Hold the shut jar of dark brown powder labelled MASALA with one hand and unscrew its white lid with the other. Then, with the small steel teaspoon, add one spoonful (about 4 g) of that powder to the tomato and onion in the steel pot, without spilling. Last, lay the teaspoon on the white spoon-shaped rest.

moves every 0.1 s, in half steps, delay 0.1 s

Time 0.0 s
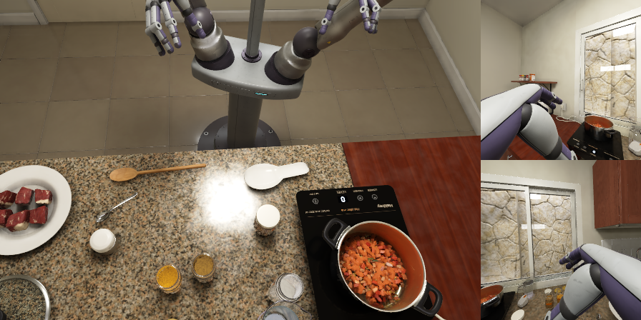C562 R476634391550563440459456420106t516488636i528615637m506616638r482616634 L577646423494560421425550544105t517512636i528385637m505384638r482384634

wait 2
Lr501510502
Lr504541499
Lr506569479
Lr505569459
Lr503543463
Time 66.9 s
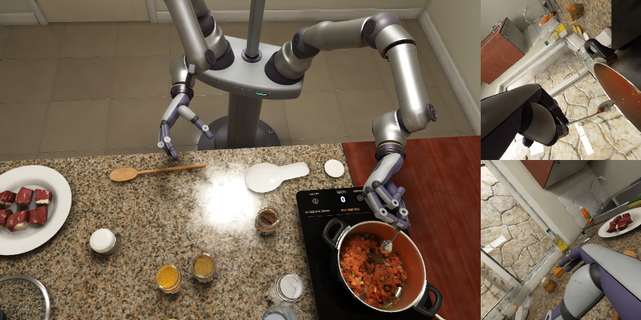C562 R475694358559524423420500440095t516496637i528607638m506607638r483608634 L594665298536497407593509536000t516455636i523442637m505442638r489472571

L486494533496514459500
R500500500 L486492538495514455500
L485492537495514455500
L485494535497514455500m500506497
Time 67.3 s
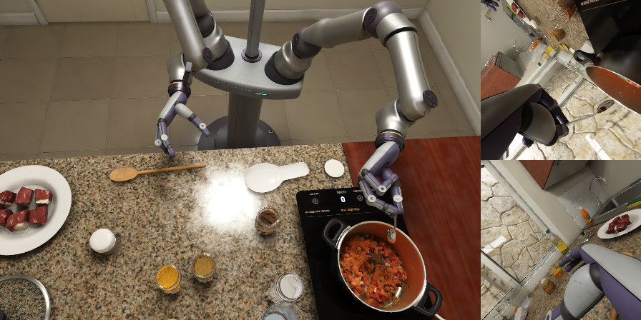C562 R474694359559524423420500440095t516496637i528607638m506607638r483608634 L591663306524484404594480527000t516455636i523442637m506442638r489472571

L487492536497514455500
L491492529497512463500
L493494523498508472500
L495498517498506479500
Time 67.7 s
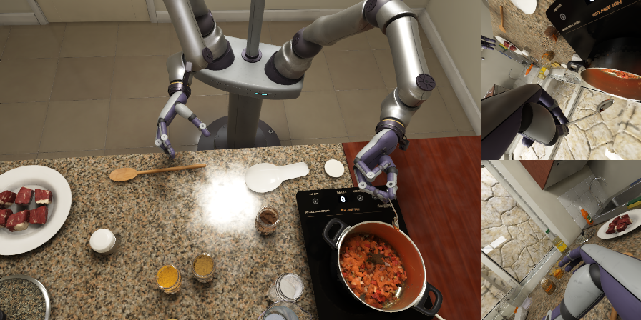C562 R474694359559524423420500440095t516496637i528607638m506607638r483608634 L588661312509476403587455519000t516455636i523442637m506442638r489472571

L498502520498508479500
L501506532495512469500
L499506544492518458500
L500508548490520451500
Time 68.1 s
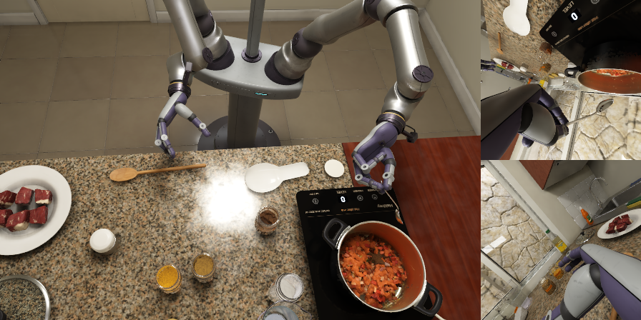C562 R474694359559524423420500440095t516496637i528607638m506607638r483608634 L586662319495472404576436515000t516455636i523442637m505442638r489472571

L499508550489522448500
L498510548488524450500
L497514543488526450500
L492522533490526451500
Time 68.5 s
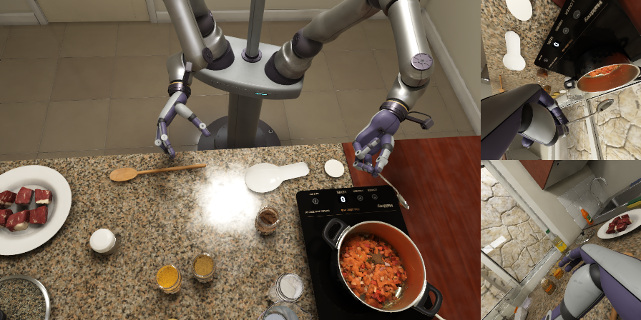C562 R474694359559524423420500440095t516496637i528607638m506607638r483608634 L585664330467471410548413511000t516455636i523442637m506442638r489472571

L488526526489528453500
L482534518491530453500
L482538511491532455500
L479540508491534455500
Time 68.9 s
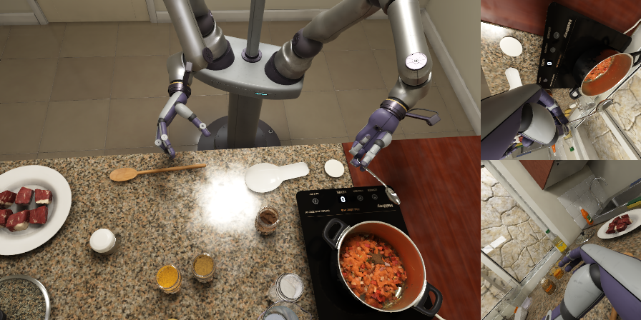C562 R474694359559524423420500440095t516496637i528607638m506607638r483608634 L581671336439482423516402511000t516455636i523442637m506442638r489472571

L479538508493534456500
L476538509491536455500
L477538508489538459500
L475538507491538462500
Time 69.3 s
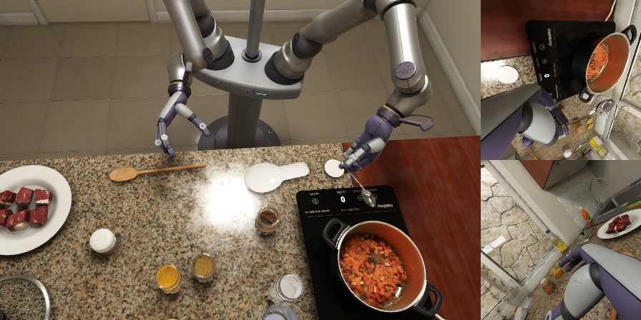C562 R474694359559524423420500440095t516496637i528607638m505607638r483608634 L575680338418501443486403518000t516455636i523442637m506442637r489472571

L475538507491540460500
L477536508491540462500
L475538507493542462500
L475536507492542464500
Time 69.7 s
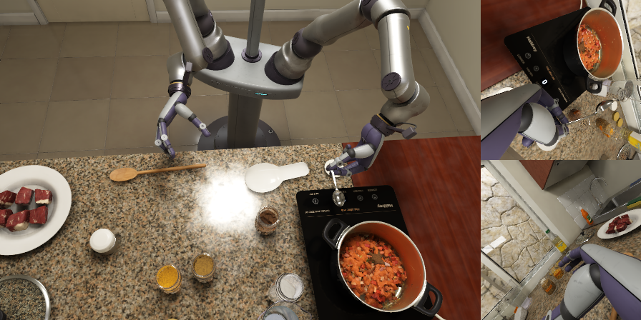C562 R474694359559524423420500440095t516496637i528607638m505607638r483608634 L569690341408525470466412532000t516455636i523442637m505442637r489472571

L473536506492542464500
L473536506492544464500
L470536508493546467500
L471530512495546467500
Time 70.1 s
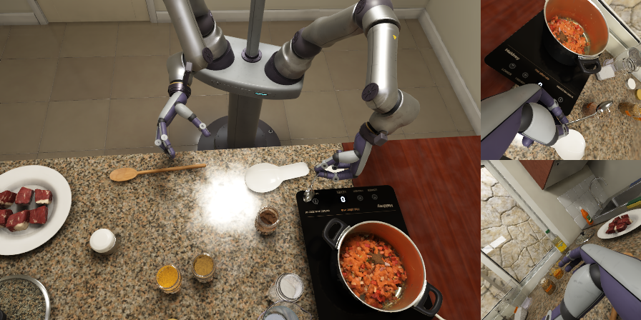C562 R474694359559524423420500440095t516496637i528607638m506607638r483608634 L564699344413549498457425550000t516455636i523442637m506442637r489472571

L469528518497546468500
L471526520497548468500
L470526522497548470500
L470526524499546470500
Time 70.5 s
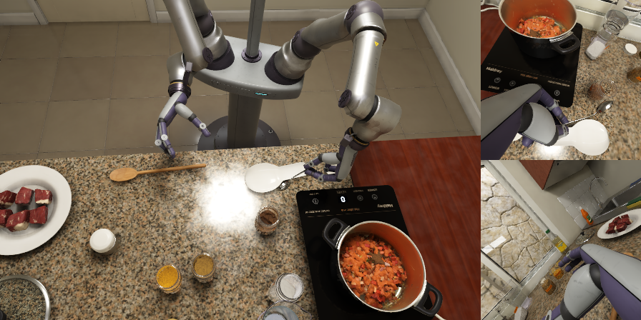C562 R474694359559524423420500440095t516496637i528607638m505607638r483608634 L558706349432569525461437567000t516455636i523442637m506442637r489472571

L472524523500544473500
L475522520501540475500
L478520518503538478500
L480518517504532480500
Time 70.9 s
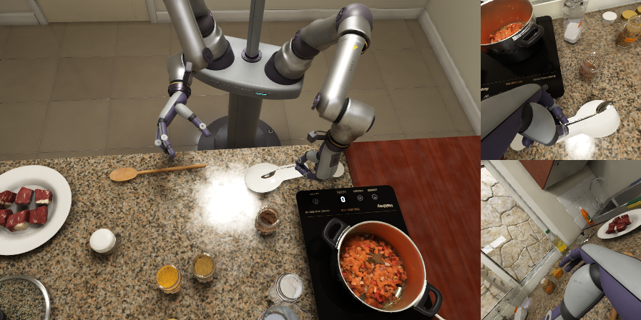C562 R474694359559524423420500440095t516496637i528607638m506607638r483608634 L554711354456579542471443577000t516455636i523442637m505442637r489472571

L481514513503528482500
L484510510502522488500
L491508508500514492500
hold
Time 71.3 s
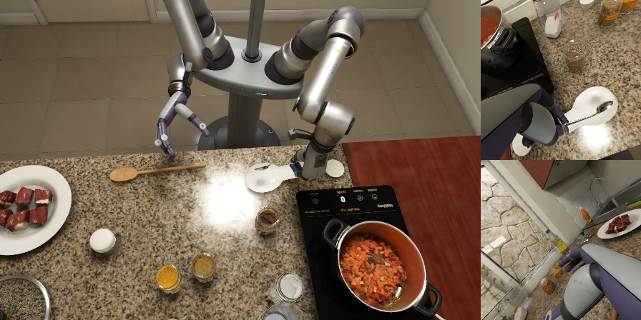C562 R474694359559524423420500440095t516496637i528607638m506607638r483608634 L551714357478583551481445581000t516455636i523442637m505442637r489472571

hold
hold
hold
hold
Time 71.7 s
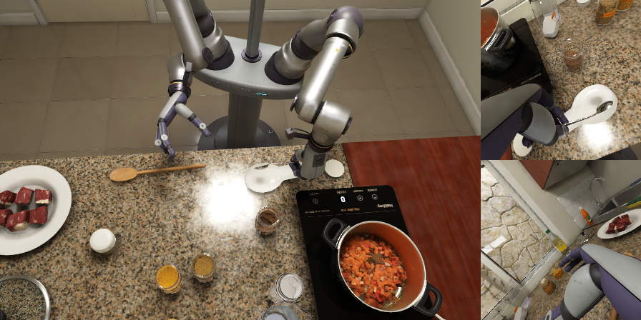C562 R474694359559524423420500440095t516496637i528607638m505607638r483608634 L551715358479583551482445582000t516455636i523442637m505442637r489472571

hold
hold
hold
hold
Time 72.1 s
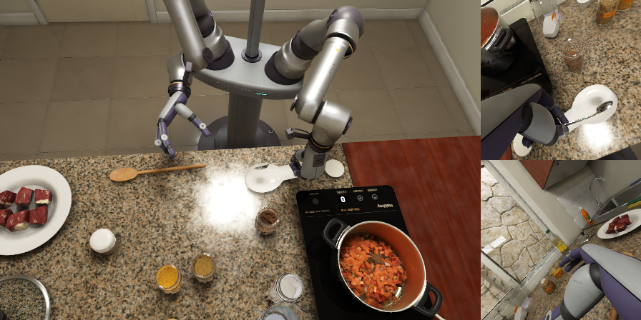C562 R474694359559524423420500440095t516496637i528607638m505607638r483608634 L551715358479583551482445582000t516455636i523442637m505442637r489472571

L500500500500502500500
hold
hold
Lt502487496i499508497m500506496
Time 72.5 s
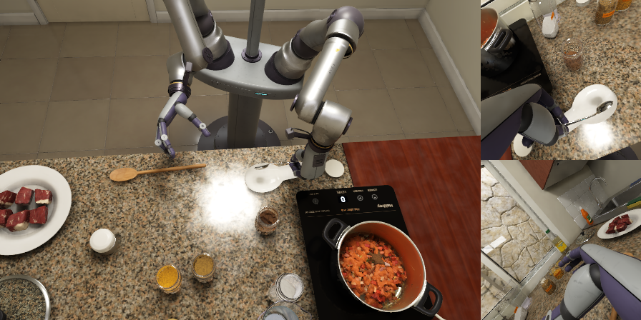C562 R474694359559524423420500440095t516496637i528607638m506607638r483608634 L551715358480583551482445582000t516455636i523442637m506442637r489472571

hold
hold
hold
hold
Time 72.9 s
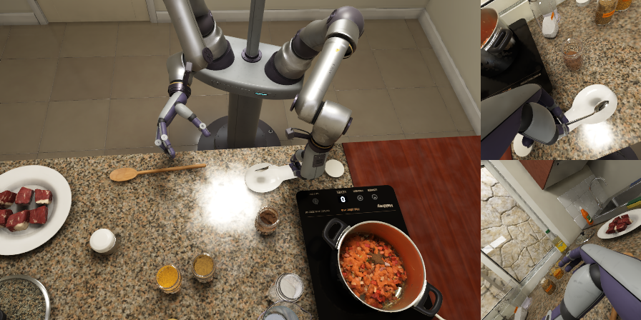C562 R474694359559524423420500440095t516496637i528607638m506607638r483608634 L551715358480583551482445582000t517455637i523441637m506443636r489472571

hold
hold
hold
hold
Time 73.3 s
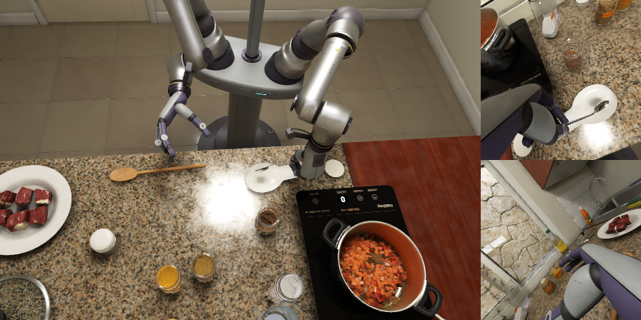C562 R474694359559524423420500440095t516496637i528607638m505607638r483608634 L551715358480583551482445582000t517455637i523441637m505443636r489472571

hold
Lt500487495i499509496m500505498
hold
hold
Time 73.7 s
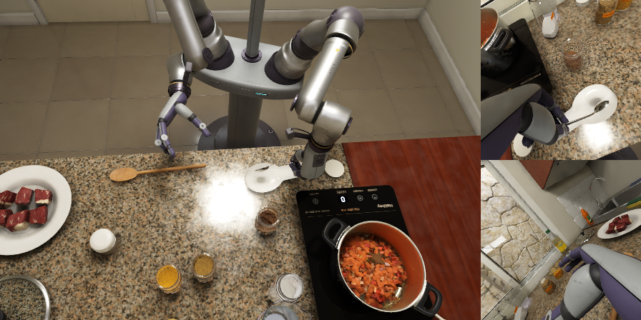C562 R474694359559524423420500440095t516496637i528607638m505607638r483608634 L551715358480583551482445582000t517455637i523441637m506443637r489472571

hold
hold
hold
hold
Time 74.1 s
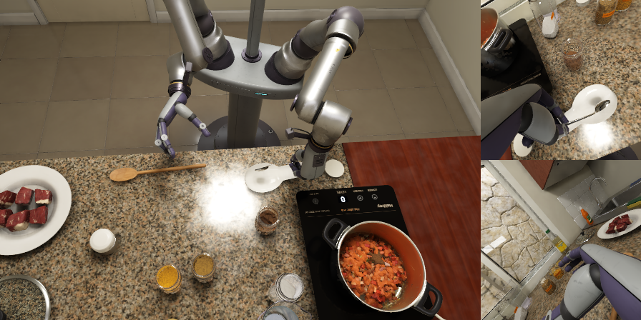C562 R474694359559524423420500440095t516496637i528607638m506607638r483608634 L551715358480583551482445582000t517455636i523441637m506442637r489472571

hold
hold
hold
hold
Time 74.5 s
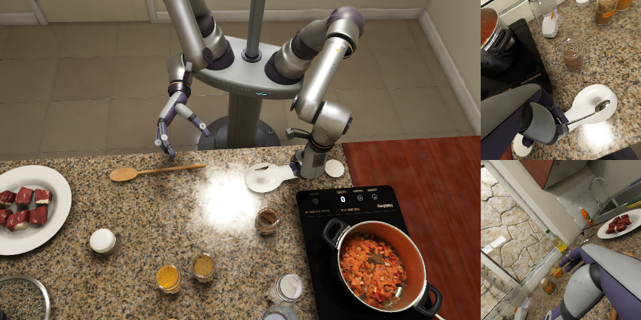C562 R474694359559524423420500440095t516496637i528607638m506607638r483608634 L551715358480583551482445582000t517455636i523441637m506442637r489472571

hold
hold
hold
hold
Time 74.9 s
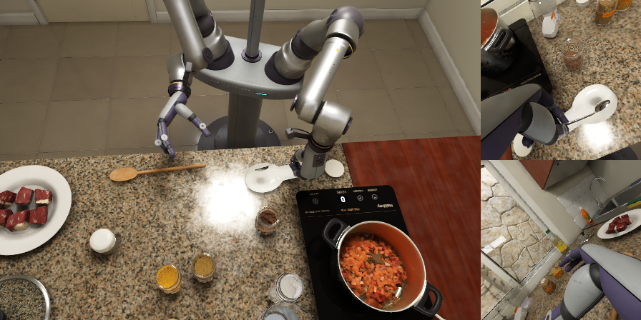C562 R474694359559524423420500440095t516496637i528607638m506607638r483608634 L551715358480583551482445582000t517455636i523441637m506442637r489472571

hold
L500504500
L501510498
L503518497
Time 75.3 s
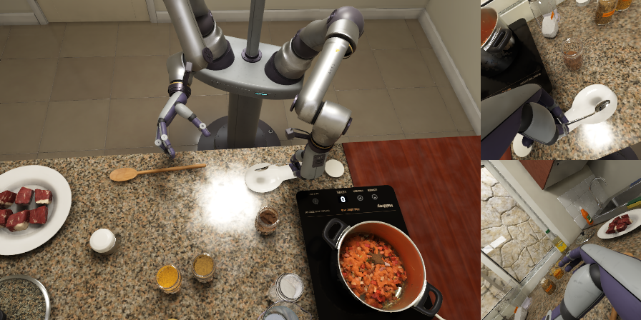C562 R474694359559524423420500440095t516496637i528607638m505607638r483608634 L551715358480583551482445582000t517455636i523441637m506442637r489472571

L504526495
L504528495
L503528497
L502524499
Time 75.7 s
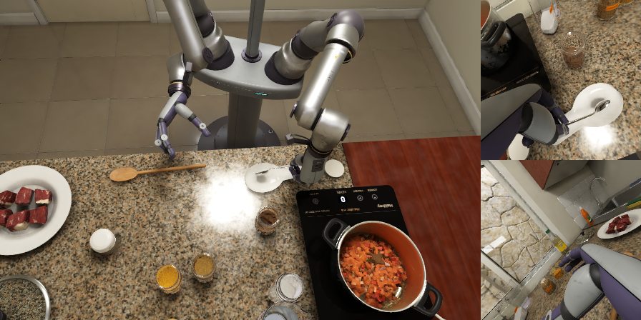C562 R474694359559524423420500440095t516496637i528607638m506607638r483608634 L552721357480583551482445582000t517455636i523441637m506442637r489472571

L500518500
L500510500
L500506500t500491497i499507498m500504498
Lt500497499i500502499m500501499
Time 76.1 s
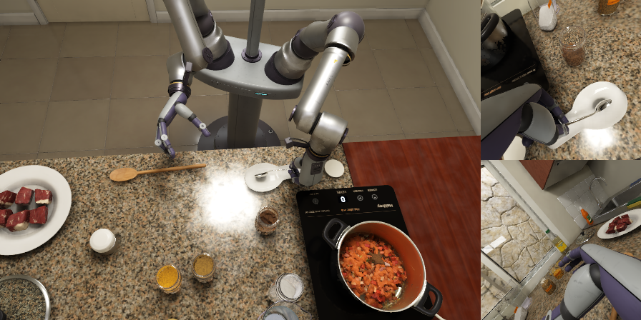C562 R474694359559524423420500440095t516496637i528607638m506607638r483608634 L552724357480583551482445582000t517455636i523441637m506442637r489472571

Lt500501500i500499500m500499500
L501500498t500501500i500499500m500499500
Lt500502500i500498500m500498500
Lt500502500i500498500m500498500
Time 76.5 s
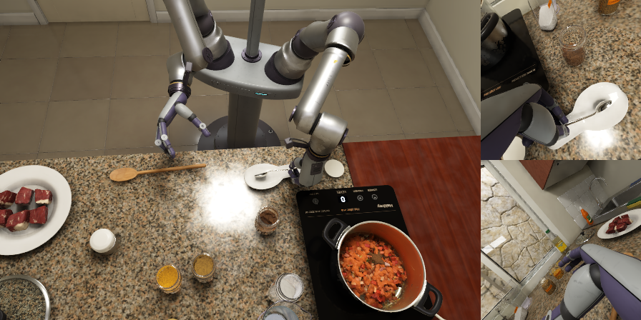C562 R474694359559524423420500440095t516496637i528607638m505607638r483608634 L552724356480583551482445582000t517457637i523440638m506441637r489472571

Lt500506500i501494500m500494500r500500503
Lt500508500i501492500m500492500r500499510
Lt500507500m500493500r500499512
Lr500498510
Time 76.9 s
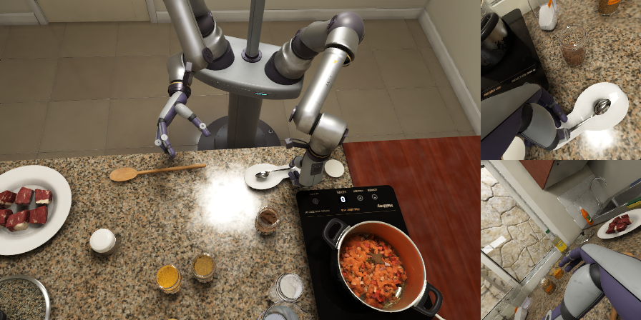C562 R474694359559524423420500440095t516496637i528607638m506607638r483608634 L552724356480583551482445582013t516463637i524433637m506434637r489472577

Lt500502500r500498508
Lm500499500
Lr500499504
hold
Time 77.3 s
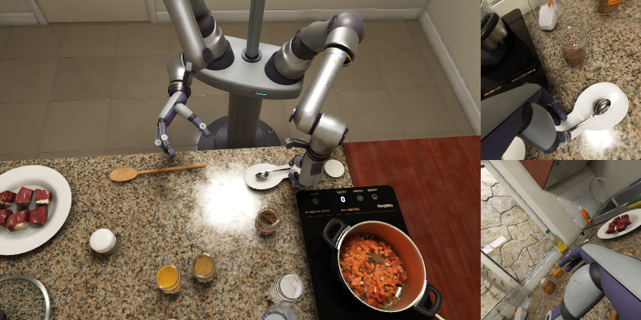C562 R474694359559524423420500440095t516496637i528607638m505607638r483608634 L552724356480583551482445582018t516466637i524431637m506431637r489470587

hold
hold
hold
hold
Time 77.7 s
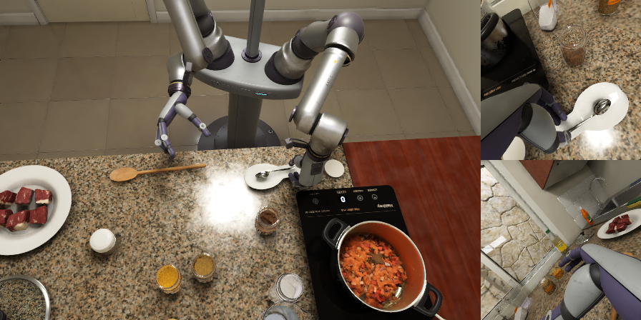C562 R474694359559524423420500440095t516496637i528607638m506607638r483608634 L552724356480583551482445582019t516466637i524431637m505431638r489470588

hold
hold
hold
hold
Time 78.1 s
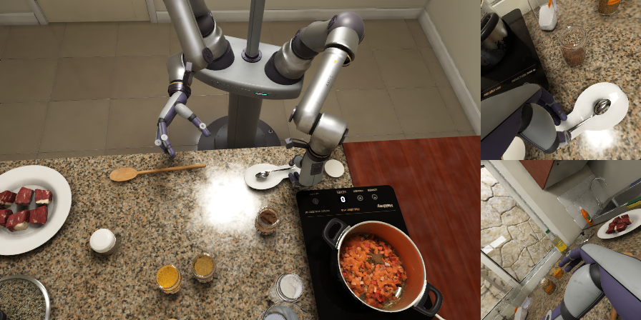C562 R474694359559524423420500440095t516496637i528607638m506607638r483608634 L552724356480583551482445582019t516466637i524431637m505431638r489470588

hold
hold
hold
hold
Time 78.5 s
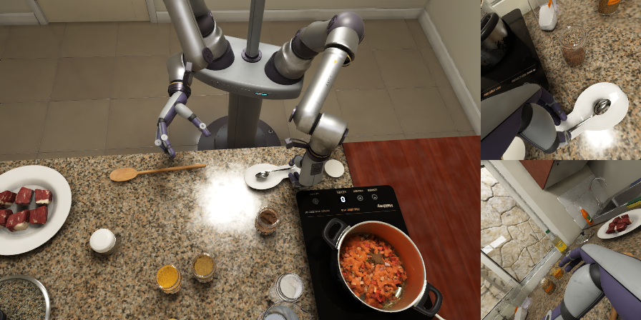C562 R474694359559524423420500440095t516496637i528607638m506607638r483608634 L552724356480583551482445582019t516466637i524431637m506431638r489470588

hold
hold
hold
hold
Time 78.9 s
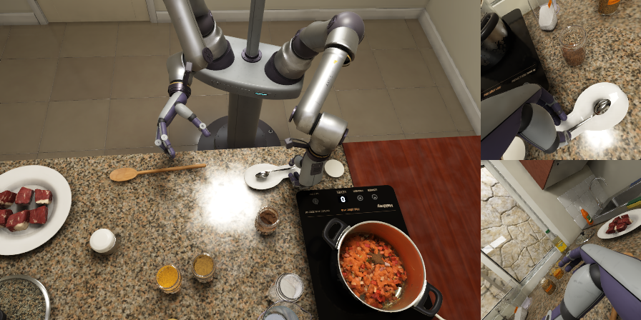C562 R474694359559524423420500440095t516496637i528607638m505607638r483608634 L552724356480583551482445582019t516466637i524431637m506431638r489470588

hold
hold
hold
hold
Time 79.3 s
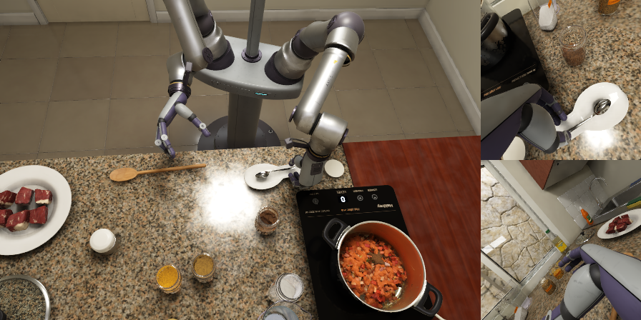C562 R474694359559524423420500440095t516496637i528607638m506607638r483608634 L552724356480583551482445582019t516466637i524431637m506431638r489470588

hold
hold
hold
hold
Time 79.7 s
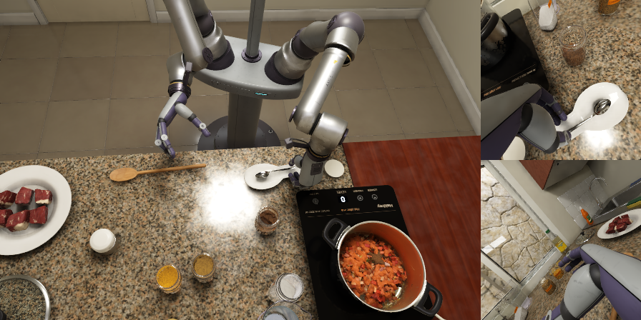C562 R474694359559524423420500440095t516496637i528607638m505607638r483608634 L552724356480583551482445582019t516466637i524431637m506431638r489470588

hold
hold
hold
hold
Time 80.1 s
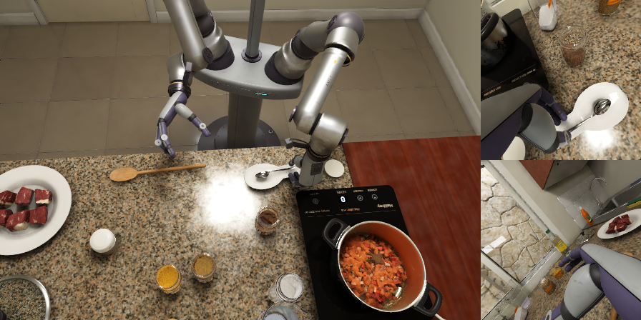C562 R474694359559524423420500440095t516496637i528607638m506607638r483608634 L552724356480583551482445582019t516466637i524431637m505431638r489470588

hold
hold
hold
hold
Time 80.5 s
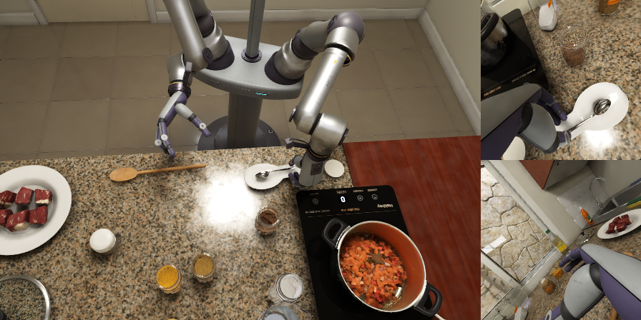C562 R474694359559524423420500440095t516496637i528607638m506607638r483608634 L552724356480583551482445582019t516466637i524431637m506431638r489470588

hold
hold
hold
hold
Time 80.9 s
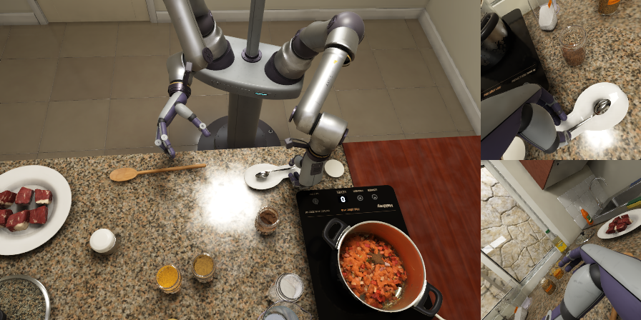C562 R474694359559524423420500440095t516496637i528607638m505607638r483608634 L552724356480583551482445582019t516466637i524431637m506431638r489470588

hold
hold
hold
hold
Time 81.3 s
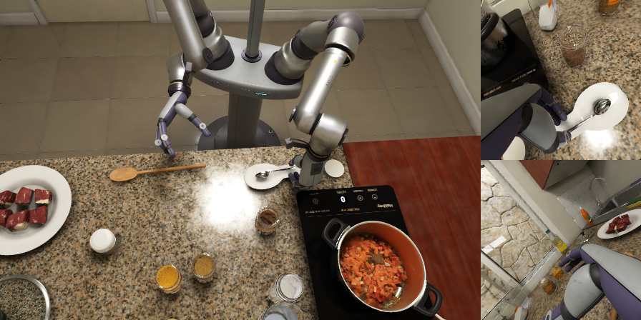C562 R474694359559524423420500440095t516496637i528607638m506607638r483608634 L552724356480583551482445582019t516466637i524431637m506431638r489470588

hold
hold
L500494500t500501500i500499500m500499500
L500486500t500504500i500497500m500497500
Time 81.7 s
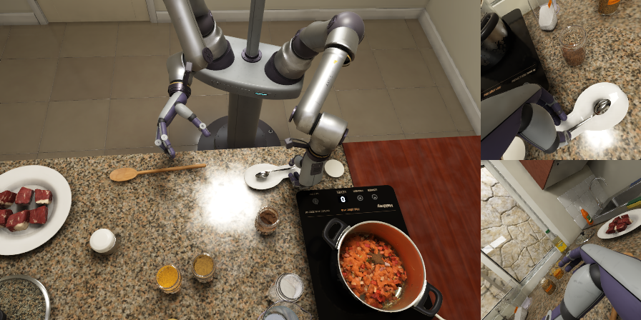C562 R474694359559524423420500440095t516496637i528607638m505607638r483608634 L552724356480583551482445582019t516466637i524431637m505431638r489470588

L502472501i500496500m500496500
L504458499
L508440500t500507500i501493500m500493500
L513424506t500503500i500497500m500497500
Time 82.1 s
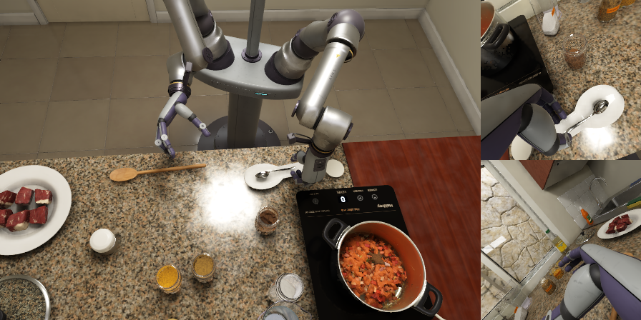C562 R474694359559524423420500440095t516496637i528607638m506607638r483608634 L553717356480584551482446582026t516470637i524427637m506427638r489470588

L524418516t500507500i501493500m500493500
L535416521t500502500i500498500m500498500
L544422528t500508500i501493500m500493500
L543432532
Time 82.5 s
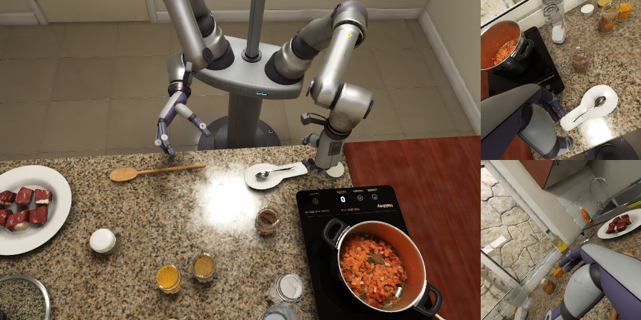C562 R474694359559524423420500440095t516496637i528607638m505607638r483608634 L559699360480584551482446582038t516476637i525420638m506421638r489470588

L534450525
L521470515m500498500
L510488507
hold
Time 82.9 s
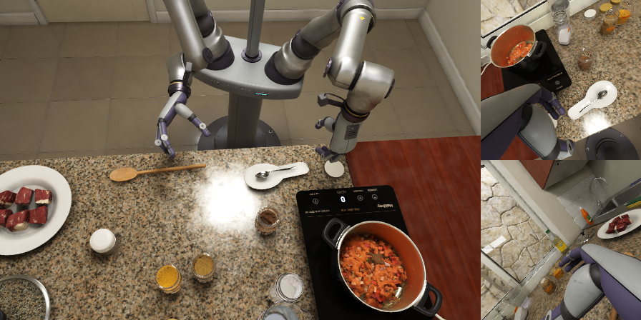C562 R474694359559524423420500440095t516496637i528607638m505607638r483608634 L565690365479584551482446582049t516481637i525416638m505416638r489470588

hold
hold
hold
hold
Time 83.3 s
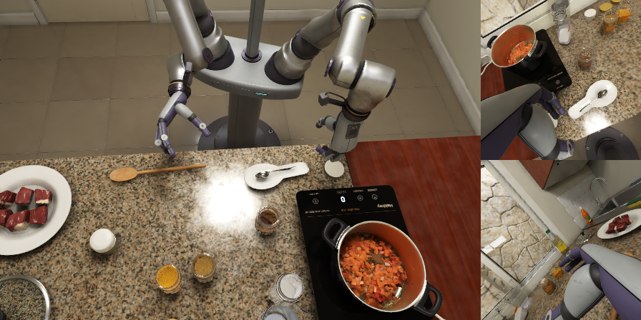C562 R474694359559524423420500440095t516496637i528607638m505607638r483608634 L565689365480583551482445582049t516481637i526416638m505415638r489470588

hold
hold
hold
hold
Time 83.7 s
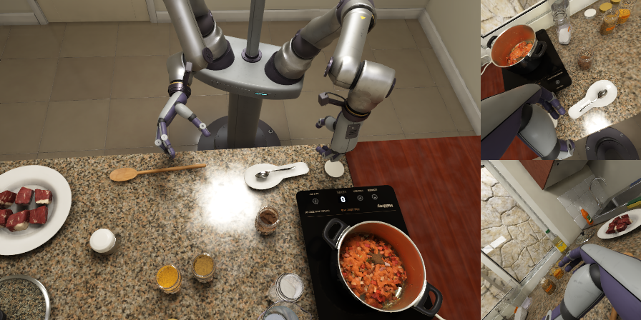C562 R474694359559524423420500440095t516496637i528607638m506607638r483608634 L565689365480583551482445582049t516481637i526416638m505415638r489470588

hold
hold
hold
hold
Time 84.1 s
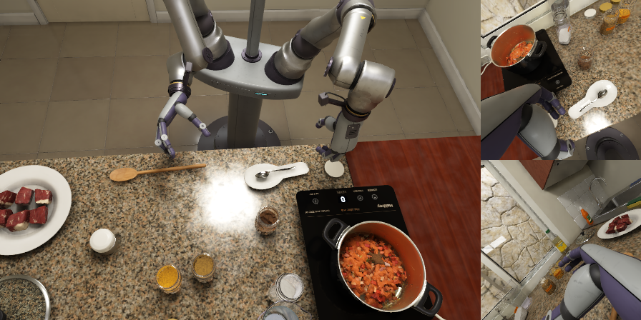C562 R474694359559524423420500440095t516496637i528607638m506607638r483608634 L565689365480583551482445582049t516481637i526416638m506415638r489470588

hold
hold
hold
hold
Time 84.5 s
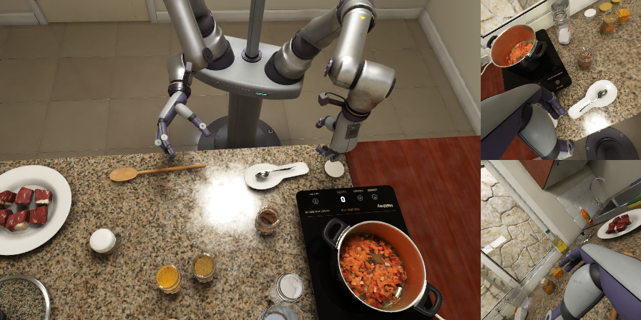C562 R474694359559524423420500440095t516496637i528607638m506607638r483608634 L565689365480583551482445582049t516481637i526416638m506415638r489470588

hold
hold
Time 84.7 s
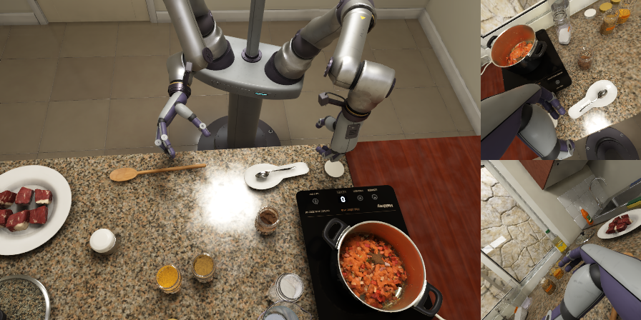C562 R474694359559524423420500440095t516496637i528607638m506607638r483608634 L565689365480583551482445582049t516481637i526416638m505415638r489470588

hold
hold
hold
hold
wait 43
done
